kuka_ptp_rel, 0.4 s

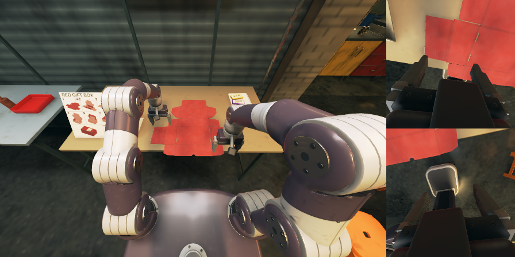R joints -9 -14 28 118 0 48 9, 316 -149 206, 0 0 -100, 0 -100 0, 94. L joints 0 36 12 78 0 54 0, 535 191 142, 0 0 -100, 0 -100 0, 94. Torso joints 664. Base. Head 0 51. Camera 17 0 734, 62 0 -78, 0 -100 0

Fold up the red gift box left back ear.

R: PTP_REL {A1 -0.04, A2 -0.73, A3 0.88, A4 -0.42, A5 0.00, A6 0.24, A7 0.04}
L: PTP_REL {A1 0.01, A2 0.24, A3 -0.80, A4 0.75, A5 0.00, A6 -0.23, A7 -0.01}
SET_torso({t1 -24.0})
